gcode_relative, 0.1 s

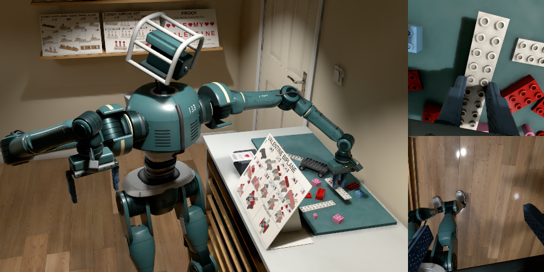R 331 -380 417, 0 0 -100, -2 -100 0, 110. L 325 675 70, 1 0 -100, -25 -97 0, 25. Base. Camera 1366 -686 1136, -75 48 -46, 53 85 1

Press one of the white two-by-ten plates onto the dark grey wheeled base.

T2 G91 G1 X-10.6 Y4.2 Z2.5 A0.0 B-0.1 C6.6 S14.7
